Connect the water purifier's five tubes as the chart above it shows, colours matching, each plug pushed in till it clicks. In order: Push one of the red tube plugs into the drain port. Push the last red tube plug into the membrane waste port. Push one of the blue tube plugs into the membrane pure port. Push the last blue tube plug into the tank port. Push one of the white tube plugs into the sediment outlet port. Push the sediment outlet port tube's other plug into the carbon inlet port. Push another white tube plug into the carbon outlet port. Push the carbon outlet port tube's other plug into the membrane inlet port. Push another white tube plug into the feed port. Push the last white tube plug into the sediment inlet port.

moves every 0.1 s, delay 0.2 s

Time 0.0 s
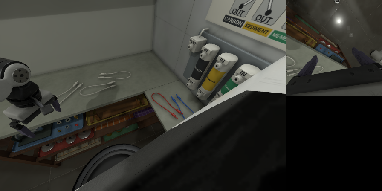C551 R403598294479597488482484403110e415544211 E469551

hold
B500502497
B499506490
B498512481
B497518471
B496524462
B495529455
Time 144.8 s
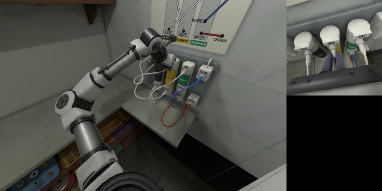C541 R534567383544574551576500435012e440568316 E481541

hold
hold
hold
R502502501
R501502500
hold
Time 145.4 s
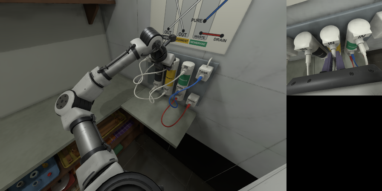C541 R533567383544573552576500435012e438568315 E481541

hold
R500500500
hold
hold
hold
R500500500500500500538
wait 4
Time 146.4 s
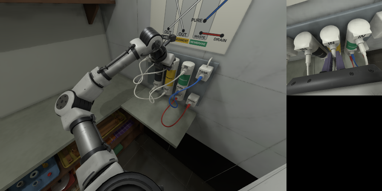C541 R533567383545573552576500435015e438568315 E481541

hold
hold
hold
R498497498
R494490493
R488481486
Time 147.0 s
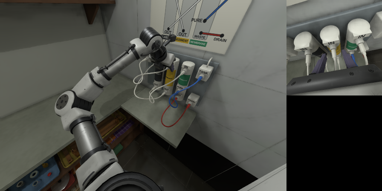C541 R533567383545573552576500435050e438568315 E481541

R482472479
R478468475
R477469473e485486482
R474475471
R470482466500499500500
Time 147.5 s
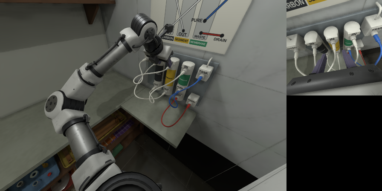C541 R525553373545573552576500435050e432563308 E481541

R468489464
R471494467
R476496474e484504479
R483496481
R489497488500501500500
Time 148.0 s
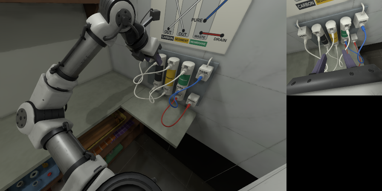C541 R508545354544573552576500436050e421564296 E481541

R496499495
R499500499
hold
hold
hold
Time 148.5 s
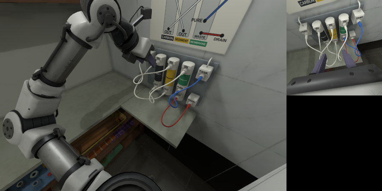C541 R505545350545573552576500435050e420565293 E481541

hold
hold
hold
hold
hold
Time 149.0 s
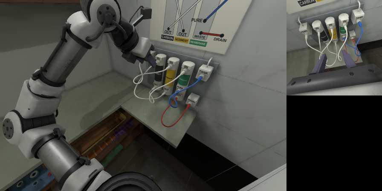C541 R505545350545573552576500435050e420565293 E481541

hold
hold
hold
hold
hold
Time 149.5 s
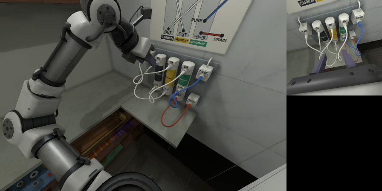C541 R505545350545573552576500435050e420565293 E481541

done
